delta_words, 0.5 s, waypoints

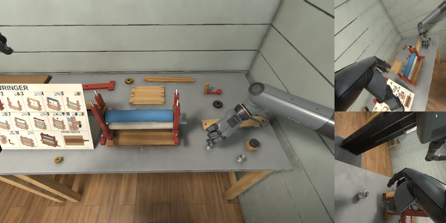R 183 570 347, -45 86 26, -65 -11 -75, 26, tips 17 17 123, 26 75 125, 6 44 75, -13 40 67. L -350 156 243, 1 100 1, -57 1 -82, 96, tips 17 13 122, 29 -106 123, 6 -107 125, -18 -107 121. Base. Head 0 50. Camera 681, 0 77 64, 100 0 0

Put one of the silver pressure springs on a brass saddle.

R right 7 down 10 away 3 tipaway 1 tipleft 3 close 1t500501500i500500500m500500500r500500500 L right 0 tipaway 0 B500500500
